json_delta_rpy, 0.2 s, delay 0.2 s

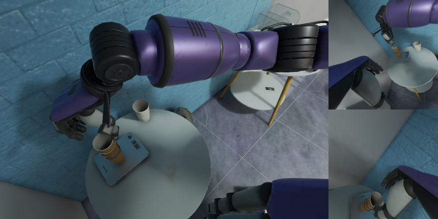R 1117 -241 292, 1 0 -100, 100 -1 1, 92, tips 26 22 217, 37 141 220, 7 141 219, -22 142 213, -48 146 191. L 662 -31 395, 0 0 -100, -100 0 0, 168, tips 26 19 216, 37 -182 218, 7 -183 219, -22 -184 213, -49 -181 180. Camera 834 -4 780, 10 -57 -81, -99 -8 -7

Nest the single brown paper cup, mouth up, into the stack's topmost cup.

{"right": {"position": {"x": -11.7, "y": 0.0, "z": 10.3}}}
